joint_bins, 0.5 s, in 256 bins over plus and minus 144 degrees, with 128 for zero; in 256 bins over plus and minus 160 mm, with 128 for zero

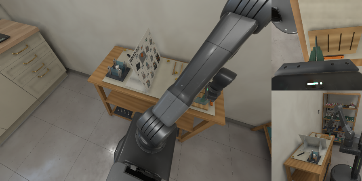R joints 28 43 102 0 35 -118, 404 -259 78, 0 0 -100, 100 0 0, 3. Torso joints 498. Base. Camera -101 24 728, 53 20 -82, 35 -94 0

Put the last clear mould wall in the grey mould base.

125 120 129 128 135 134 0 128 128 128 128
